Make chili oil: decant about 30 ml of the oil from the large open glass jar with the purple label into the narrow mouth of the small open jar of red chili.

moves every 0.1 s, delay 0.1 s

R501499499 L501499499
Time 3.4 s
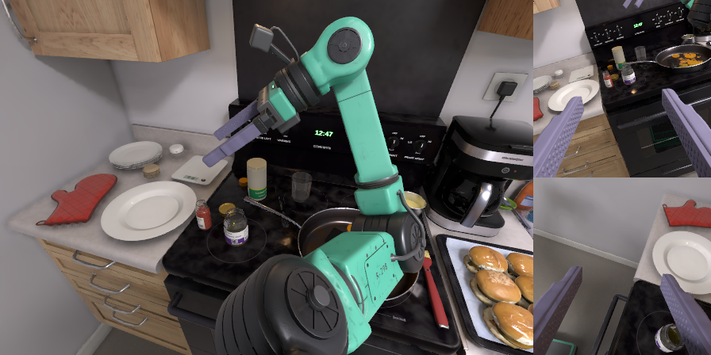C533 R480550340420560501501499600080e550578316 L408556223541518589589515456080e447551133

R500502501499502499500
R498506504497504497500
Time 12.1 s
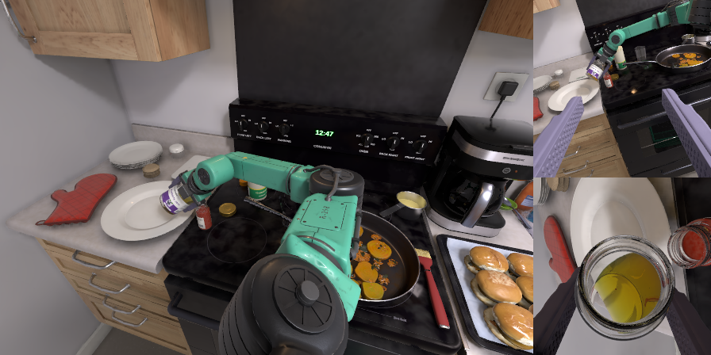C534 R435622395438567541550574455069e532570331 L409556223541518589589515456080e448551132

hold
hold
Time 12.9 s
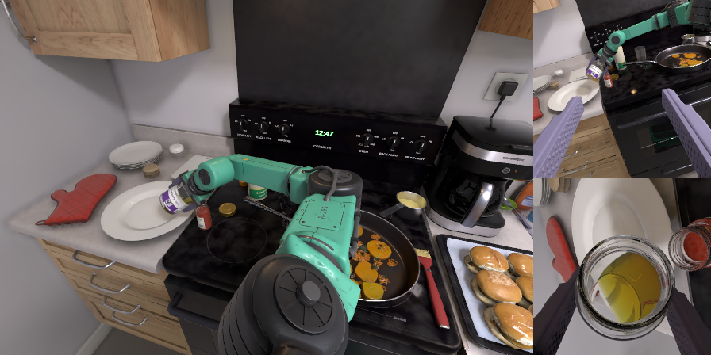C534 R435622396438567541549574455069e532570332 L409556223541518589589515456080e448551132

hold
hold
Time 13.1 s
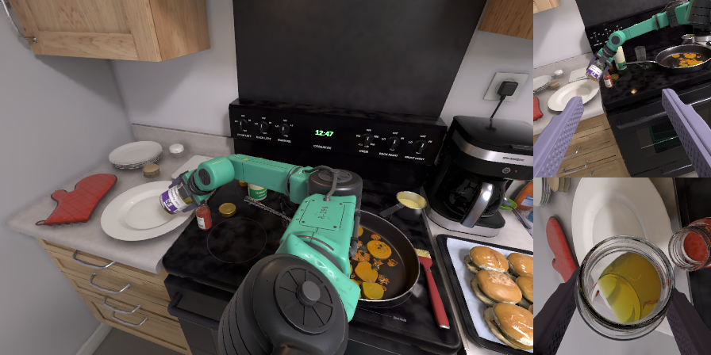C534 R435622396438567541549574455069e532570332 L409556223541518589589515456080e448551132

R501498499497502503500
R500499499495505505500e498506500
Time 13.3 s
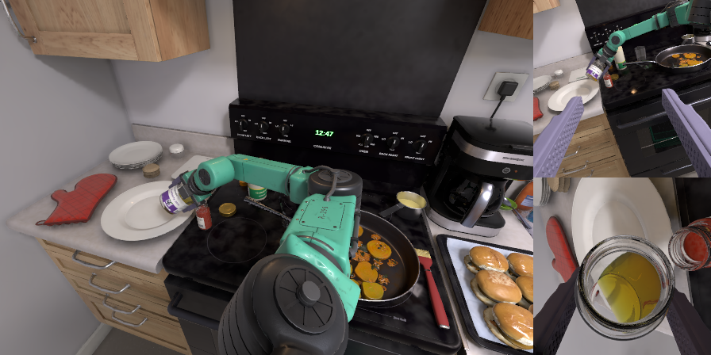C534 R435622396437566541548574453069e532570332 L409556223541518589589515456080e448551132

R499501500495506505500
R499503500494505505500
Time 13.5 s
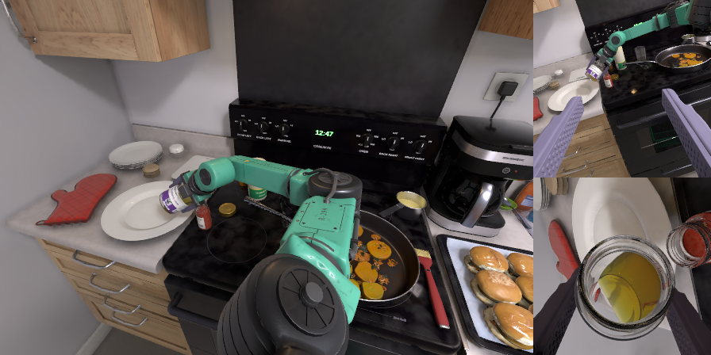C534 R434623396437566541544574449069e532571331 L409556223541518589589515456080e447551132

R499503500494505506500
R498502500494505506500
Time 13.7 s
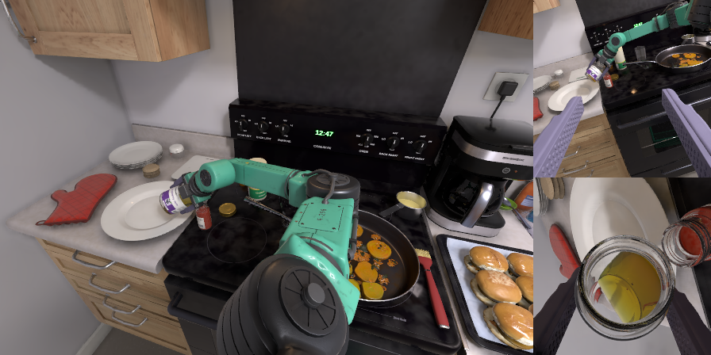C534 R434624396435565540537573442069e531572331 L409556223541518589589515456080e448551132

R499501500494505506500
R500499499495505506500
